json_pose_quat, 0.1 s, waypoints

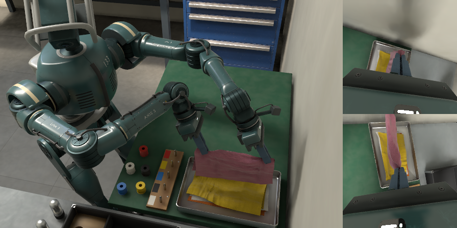R 547 36 185, 51 -3 -86, 41 -87 28, 2. L 720 115 189, 56 1 -83, 41 -87 27, 3. Base. Camera 967 -572 1076, -47 53 -70, 78 62 -6
{"right": {"position": [0.547, 0.036, 0.185], "rotation": [0.083, 0.932, 0.245, 0.253], "gripper": 0.002}, "left": {"position": [0.720, 0.115, 0.189], "rotation": [0.072, 0.924, 0.244, 0.285], "gripper": 0.003}, "base": [0.000, 0.000, 0.000]}

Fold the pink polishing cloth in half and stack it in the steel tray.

{"right": {"position": [0.568, -0.011, 0.175], "rotation": [0.097, 0.930, 0.245, 0.255], "gripper": 0.000}, "left": {"position": [0.742, 0.069, 0.181], "rotation": [0.086, 0.920, 0.247, 0.291], "gripper": 0.000}}
